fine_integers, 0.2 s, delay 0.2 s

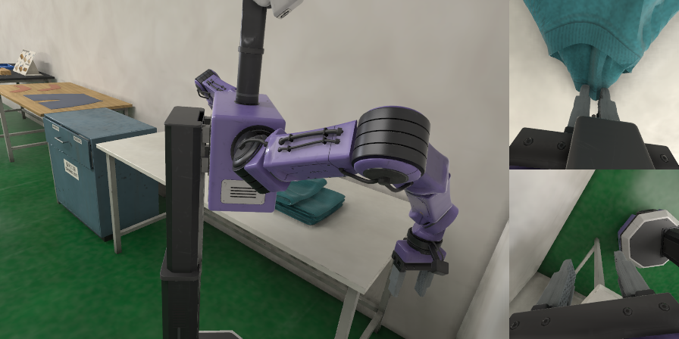R 438 -310 173, 0 -1 -100, -100 -1 0, 56. L 82 688 28, 10 10 -99, -73 -67 -14, 15. Base. Camera -26 -876 696, 12 92 -38, 99 -9 9
43834,-31047,17300,22302,-22071,109,5641,8155,68820,2834,-27527,12184,-854,1549,0,0,0

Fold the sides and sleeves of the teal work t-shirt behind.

43824,-31063,17297,22303,-22070,110,5641,8163,68816,3338,-27523,12180,-847,3603,1,0,0
